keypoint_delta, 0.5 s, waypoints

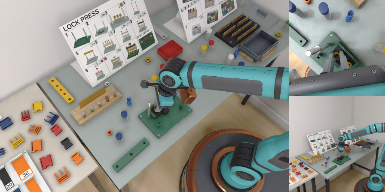R 54 886 509, -21 98 -3, -15 0 99, 19. Camera 949, 0 84 54, 100 0 0

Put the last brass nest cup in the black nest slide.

R498514500497500518503500482
